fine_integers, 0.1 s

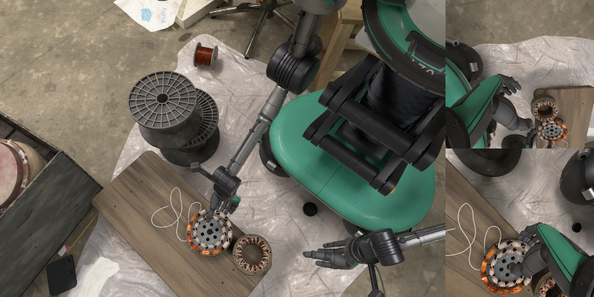R 470 -209 161, 66 12 -75, -73 -13 -67, 59, tips 15 12 125, 21 85 125, 4 87 125, -12 85 121, -28 85 109. L 396 97 275, 46 -69 -56, 30 -47 83, 72, tips 15 -3 124, 21 -90 125, 4 -90 125, -13 -91 122, -28 -92 108. Camera 630 -3 1181, -31 -30 -90, -67 74 -2
47043,-20896,16052,-19305,16121,-6169,5898,1521,1184,12454,2099,8477,12545,436,8686,12528,-1221,8511,12148,-2757,8516,10888,39590,9664,27476,20959,6157,3382,7243,1509,-287,12405,2104,-9022,12535,361,-9039,12533,-1271,-9076,12195,-2764,-9232,10812

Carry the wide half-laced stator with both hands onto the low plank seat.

47522,-20811,16122,-19263,16034,-6189,5590,1532,1071,12452,2099,8180,12545,336,8036,12527,-1216,8336,12144,-2741,8537,10888,39580,9651,27479,20957,6154,3381,6566,1509,-787,12405,2104,-8622,12535,361,-8639,12533,-1271,-8776,12195,-2764,-8832,10912
